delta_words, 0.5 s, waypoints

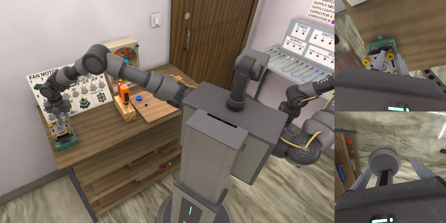R 580 848 727, 0 100 0, 81 0 -58, 110. L -538 819 814, 0 100 0, 99 0 10, 30. Base. Camera 1762, 2 67 74, 100 -2 0

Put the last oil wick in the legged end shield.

L right 23 up 39 away 37 ccw 1 B500500500
